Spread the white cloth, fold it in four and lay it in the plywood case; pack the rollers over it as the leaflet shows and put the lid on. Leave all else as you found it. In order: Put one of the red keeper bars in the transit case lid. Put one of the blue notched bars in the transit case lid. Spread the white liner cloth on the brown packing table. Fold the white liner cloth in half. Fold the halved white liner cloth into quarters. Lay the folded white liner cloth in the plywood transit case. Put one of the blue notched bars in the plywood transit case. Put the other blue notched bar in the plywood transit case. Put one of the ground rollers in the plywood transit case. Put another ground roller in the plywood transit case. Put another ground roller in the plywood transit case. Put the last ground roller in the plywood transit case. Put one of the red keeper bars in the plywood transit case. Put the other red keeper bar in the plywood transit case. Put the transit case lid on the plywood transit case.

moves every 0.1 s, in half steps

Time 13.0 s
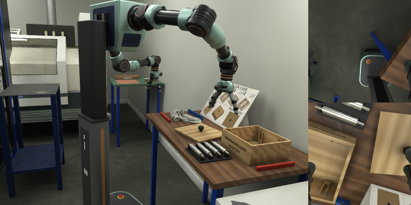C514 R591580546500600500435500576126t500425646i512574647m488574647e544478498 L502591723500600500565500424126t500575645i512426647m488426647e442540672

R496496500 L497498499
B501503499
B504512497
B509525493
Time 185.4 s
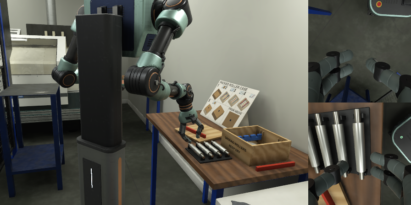C514 R548608513528596508409529472031t500475645i512523647m488524646e491531444 L439597612500600500446500416018t500518645i512483647m488483647e386545553

hold
hold
R506520498
R513542495
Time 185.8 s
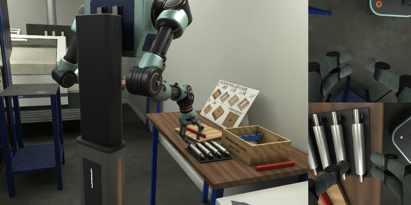C514 R549609513528596508408529472031t500475645i512523647m488524646e492531444 L439597612500600500446500416018t500518645i512483647m488483647e386545553

R518552497
R517554500
R514546503502500499500
R510536505
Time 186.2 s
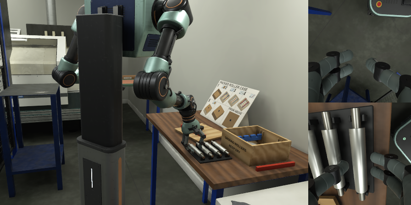C514 R553621513528596509409530472031t500475645i512523647m488524646e498535445 L439597612500600500446500416018t500518645i512483647m488483647e386545553

R505520502
hold
hold
Rt500504500i500496500m500497500
Rt500505500i500495500m500496500
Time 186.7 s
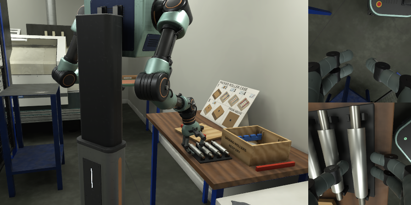C514 R553623513528595509409530472030t500476645i512523647m488523646e499536446 L439597612500600500446500416018t500518645i512483647m488483647e386545553

Rt500505500i500495500
Rt500505500i500495500m500496500
Rt500505500i500495500m500496500
Rt500499500i500495500m500496500
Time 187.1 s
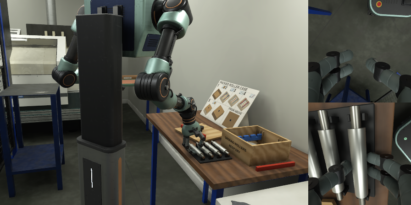C514 R553623513528595509409530472020t500481646i512517647m488518646e499536446 L439597612500600500446500416018t500518645i512483647m488483647e386545553

Rt500499500i500500499m500496501
Rt500508497i500495498m500497499
Rt500522491i500486494m500488495
Rt500532483i500477490m500479490
Rt500533481i500474488m500477488
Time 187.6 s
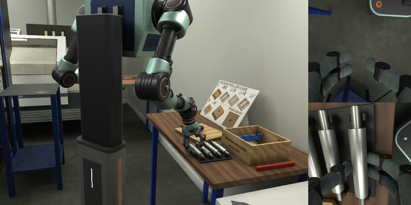C514 R553623513528595509409530472015t500484645i512516646m488516646e499536446 L439597612500600500446500416018t500518645i512483647m488483647e386545553

Rt500531482m500476489
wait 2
R499464498
R509430501
R548418510499498498500
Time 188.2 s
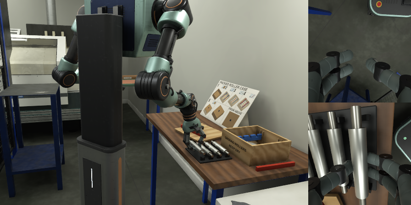C514 R554616513528595509409530472015t500484645i512516646m488516646e500534443 L439597612500600500446500416018t500518645i512483647m488483647e386545553

R587424516
R615432521499500496500
R624440522497500497500
R626446523
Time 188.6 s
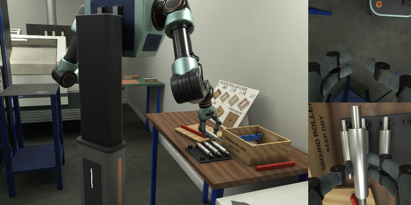C514 R571604516530595508409531472015t500484645i512516646m488516646e532533438 L439597612500600500446500416018t500518645i512483647m488483647e386545553

R624448524497500497500
R622456523499500496500
R622464525498498494500
R626480523499498492500
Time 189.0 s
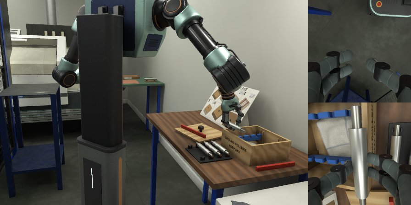C514 R602594522532595506410532470015t500484645i512516646m488516646e563523444 L439597612500600500446500416018t500518645i512483647m488483647e386545553

R626496523499500492500
R626510523499500492500
R620522523501500491500
R606526520500498489500
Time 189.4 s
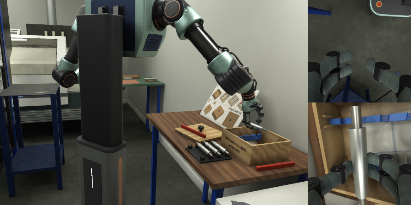C514 R630596527536593506412536470015t500484644i512516646m488516646e568528457 L439597612500600500446500416018t500518645i512483647m488483647e386545553

R585524517500498489500
R547512510
Rt500530484m500475488
hold
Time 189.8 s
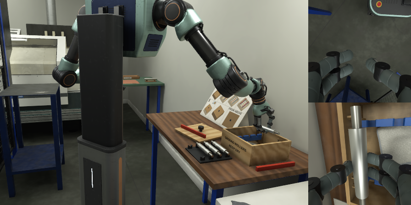C514 R643600530540592506413540470015t500484644i512516646m488517646e569532466 L439597612500600500446500416018t500518645i512483647m488483647e385545553

hold
hold
R498498501
R498510501
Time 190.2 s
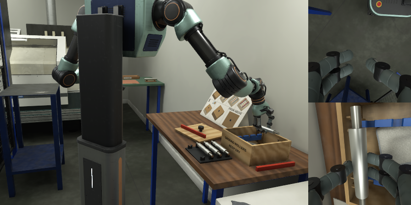C514 R642600530540591506414540470015t500484645i512516646m488516646e569532466 L439597612500600500446500416018t500518645i512483647m488483647e386545553

R499528498
R497540499
R497540499499502498500
R496532501
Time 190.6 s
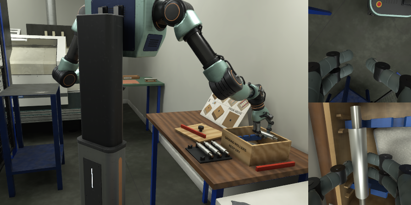C514 R642608530541591506414540470015t500484645i512516646m488516646e566536470 L439597612500600500446500416018t500518645i512483647m488483647e386545553

R497520503
R496512501504500500500
R497512499511500502500
R497512497512500504500
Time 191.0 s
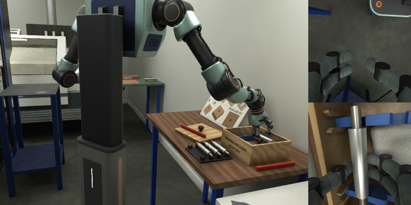C514 R642612530540591508413541471015t500484645i512516646m488516646e565537471 L439597612500600500446500416018t500518645i512483647m488483647e386545553

R499512496507500502500
R499508496
hold
hold
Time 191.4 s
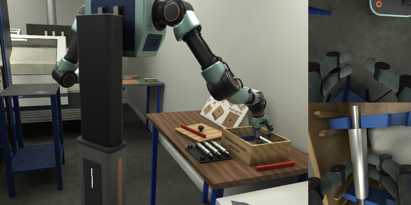C514 R643615530540591512413541473015t500484645i512516646m488516646e565537471 L439597612500600500446500416018t500518645i512483647m488483647e386545553

hold
hold
R497502499t500516494i500486495m500487495
Rt500499500i500499500m500499500
Rt500499500i500501500m500501500
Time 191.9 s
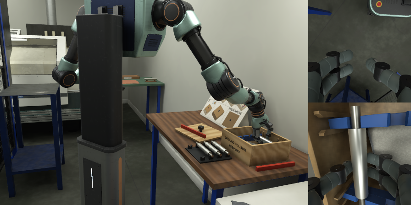C514 R642615530540591512413541473017t500483645i512516646m488517646e565537471 L439597612500600500446500416018t500518645i512483647m488483647e386545553

Rt500498500i500503500m500503500
Rt500498499i500504500m500504500
hold
hold
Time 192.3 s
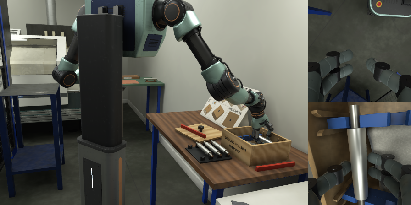C514 R643615530539591512413541473023t500480645i512519647m488520646e565537471 L439597612500600500446500416018t500518645i512483647m488483647e386545553

Rt500499500i500502500
Rt500498501m500501500
hold
hold
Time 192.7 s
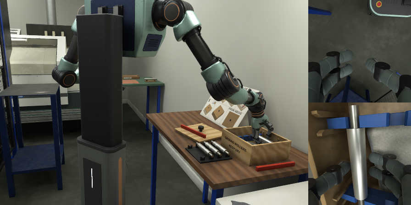C514 R642615530539591512413541473027t500478645i512522647m488521646e565537471 L439597612500600500446500416018t500518645i512483647m488483647e386545553

R488468496
R471440492t500497500i500502500m500502500
R447422484501500502500
R424424479500500504500m500502500
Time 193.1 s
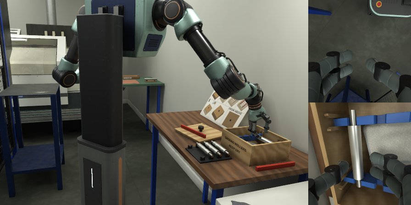C514 R635603528539591512413541473031t500475645i512523647m488523646e566532461 L439597612500600500446500416018t500518645i512483647m488483647e386545553

R402434479498500507500
R388450480497500510500
R379466479497500510500
R379480479497500510500
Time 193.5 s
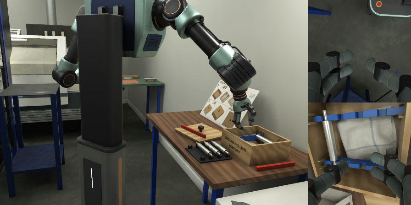C514 R611594524534593510411536472032t500475645i512524647m488524646e567521446 L439597612500600500446500416018t500518645i512483647m488483647e386545553

R376498478497500510500
R375514479498500507500
R378526477500500504500
R378536477500500504500
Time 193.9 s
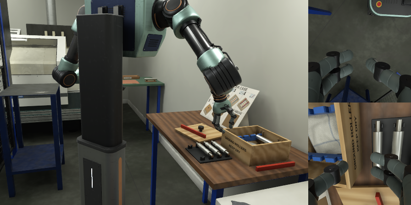C514 R586598519530595510409531472032t500475645i512524647m488524646e553525439 L439597612500600500446500416018t500518645i512483647m488483647e386545553

R382542480
R384544482499500503500
R397538483
R418530486
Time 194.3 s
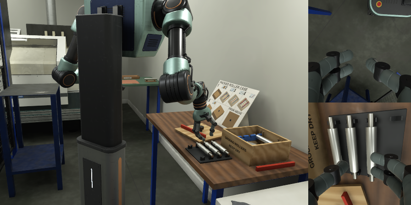C514 R565606516529595509409530472032t500475645i512524647m488524646e518534439 L439597612500600500446500416018t500518645i512483647m488483647e386545553

R454518492
hold
hold
hold
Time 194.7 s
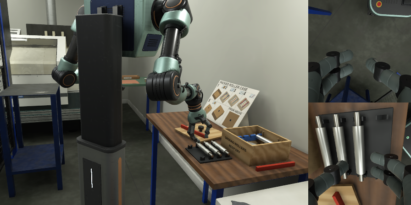C514 R559608515529595509409530472032t500475645i512524647m488524646e508534440 L439597612500600500446500416018t500518645i512483647m488483647e386545553

hold
hold
R505520496
R512542493
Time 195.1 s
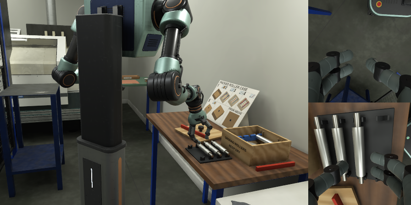C514 R560611514529595509409530472032t500475645i512524647m488524646e509534440 L439597612500600500446500416018t500518645i512483647m488483647e386545553

R519552495
R519552499499502503500
R516546503
R510536503500500500500
